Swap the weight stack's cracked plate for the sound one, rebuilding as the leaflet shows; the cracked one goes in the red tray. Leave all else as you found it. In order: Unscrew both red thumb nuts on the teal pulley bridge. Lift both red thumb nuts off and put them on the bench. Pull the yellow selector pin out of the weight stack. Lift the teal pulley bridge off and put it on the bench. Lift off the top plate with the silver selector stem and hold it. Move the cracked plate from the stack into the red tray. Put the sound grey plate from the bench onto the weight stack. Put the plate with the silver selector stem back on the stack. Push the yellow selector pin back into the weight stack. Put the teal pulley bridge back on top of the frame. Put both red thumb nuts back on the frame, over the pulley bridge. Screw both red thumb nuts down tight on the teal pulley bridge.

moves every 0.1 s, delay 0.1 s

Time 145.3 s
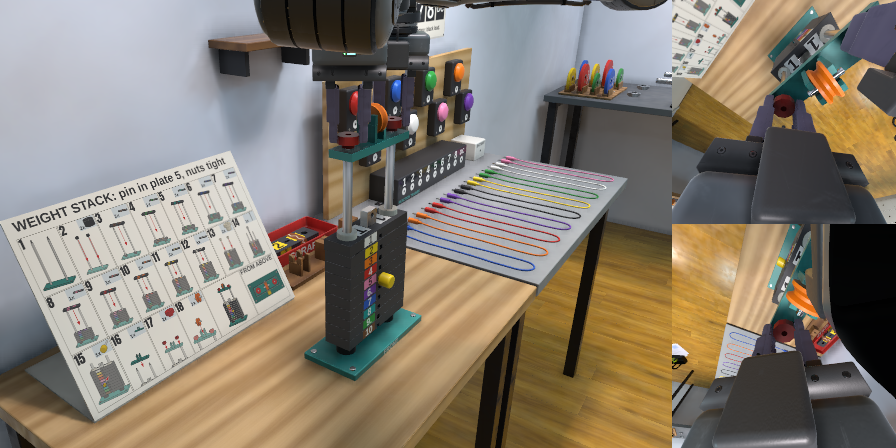C524 R520554470500600500401500510030e607501480 L503553447500600500600500490030e498500359

R500500501500554500500 L500500500500554500500
R500500501501554500500 L500500500500554500500e511500498
R500500501501554500500 L500500500500554500500
R500500501500554500500 L500500500500554500500
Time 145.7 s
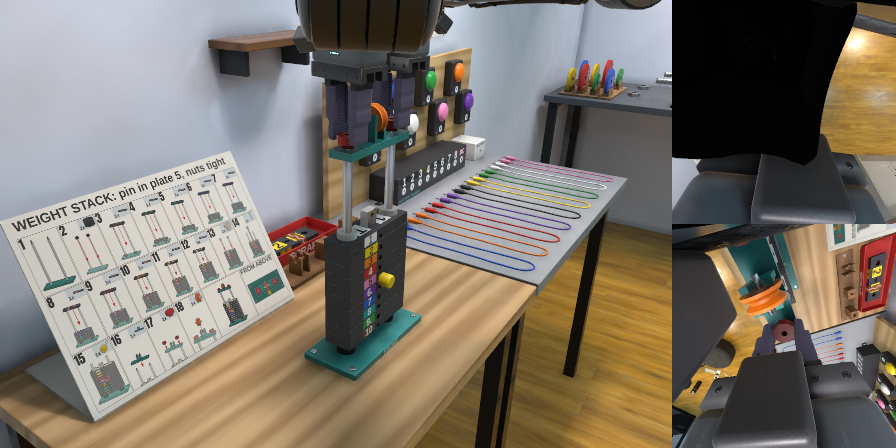C524 R520554470500600500440500580030e608501487 L502553447500600500560500420030e504500357

R500500501500554500500 L500500500500553500500
R500500501500554500500 L500500500500553500500
R500500500500554500500 L500500500500554500500
R500500500500554500500 L500500500500554500500
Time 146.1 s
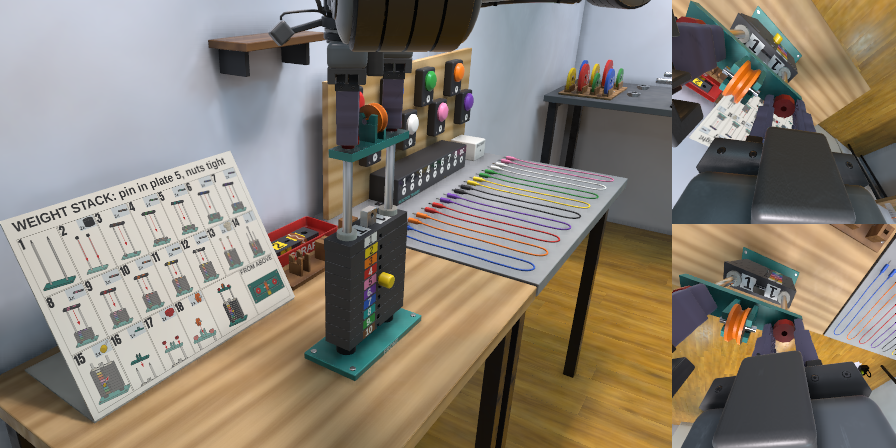C524 R520554470500600500518500598030e607501493 L502553447500600500483500401030e510500357

R500500500500553500500 L500500500500553500500
R500500500500547500500 L500500500500547500500e508499502
R500500500500538500500 L500500500500538500500
R500500500500528500500 L500500500500528500500
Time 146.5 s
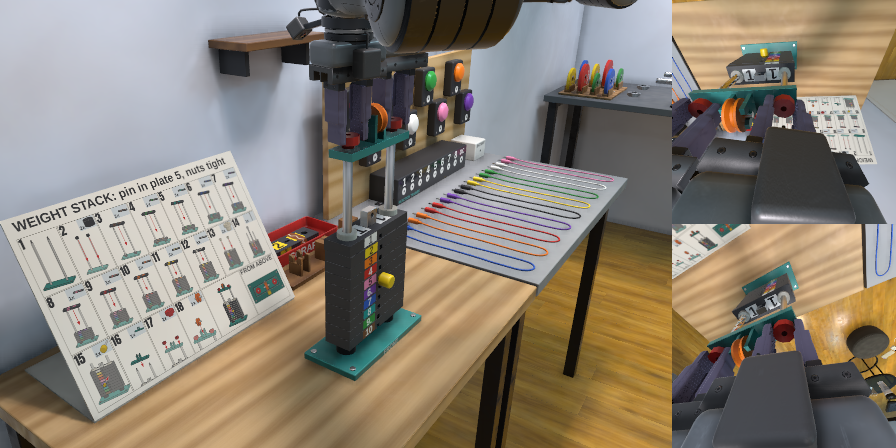C524 R520554470500600500582500557030e605501498 L502554447500600500419500442030e516500358

R500500500500518500510 L500500499500518500510
R500500500500509500509 L500500499500509500509
hold
L500500500
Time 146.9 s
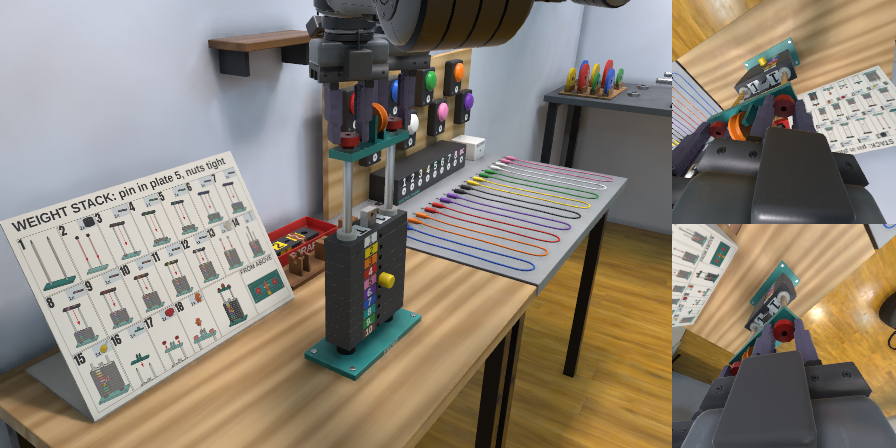C524 R520554470500600500595500530030e604500500 L502554447500600500405500469035e518500358

hold
hold
R500500500500497500500 L500500500500497500500
R500499500500484500500 L500500500500484500500
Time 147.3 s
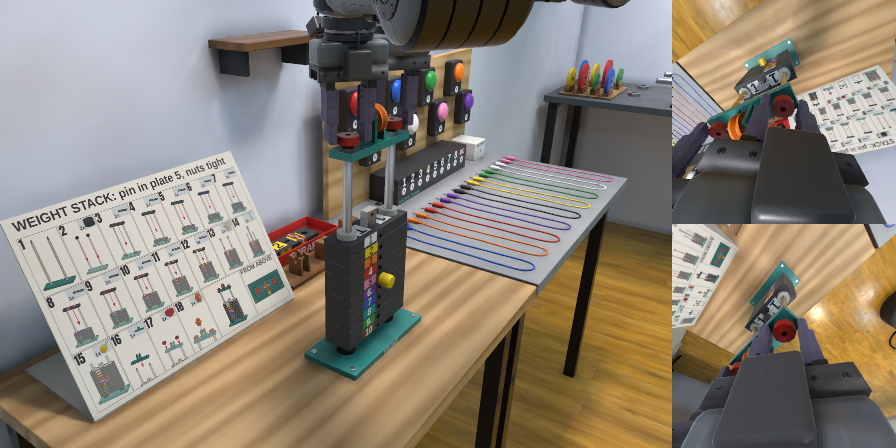C524 R520554470500600500595500530039e604500500 L502554447500600500405500469039e518500358

R500499500500468500500 L500500500500468500500
R500500500500456500500 L500500500500456500500
R500500500500449500500 L500500500500449500500
R500500500500446500500 L500499500500446500500
